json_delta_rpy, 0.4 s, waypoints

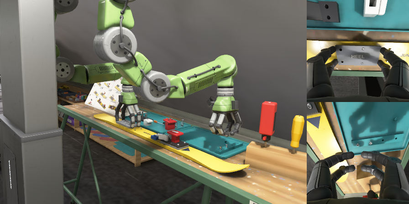R 479 -324 934, -3 -13 -99, 99 -13 -1, 14, tips 18 -15 130, 18 15 130, -18 14 130, -18 -15 130. L 377 153 890, 1 0 -100, 0 -100 0, 106, tips 18 62 147, 18 -61 147, -18 -61 147, -18 61 146. Base. Camera -359 -856 1249, 65 73 -20, 75 -66 4

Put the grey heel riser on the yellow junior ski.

{"right": {"position": {"x": 0.0, "y": 0.2, "z": 0.0}, "rotation": {"roll": 0.6, "pitch": 0.0, "yaw": 0.2}, "thumb": {"thumb_x": 0.0, "thumb_y": 0.1, "thumb_z": 0.0}, "index": {"index_x": 0.0, "index_y": 0.4, "index_z": 0.5}, "middle": {"middle_x": 0.0, "middle_y": 0.3, "middle_z": 0.5}, "ring": {"ring_x": 0.0, "ring_y": -0.3, "ring_z": 0.5}}, "left": {"position": {"x": -0.1, "y": -0.4, "z": -3.2}, "rotation": {"roll": -0.2, "pitch": 0.2, "yaw": 0.2}, "grip": 0.87, "thumb": {"thumb_x": 0.0, "thumb_y": 2.4, "thumb_z": 0.2}, "index": {"index_x": 0.0, "index_y": -2.8, "index_z": 0.1}, "middle": {"middle_x": 0.0, "middle_y": -2.7, "middle_z": 0.1}, "ring": {"ring_x": 0.0, "ring_y": 1.7, "ring_z": 0.1}}, "base": {"forward": -0.2, "left": -0.3, "turn_left": 0.0}}
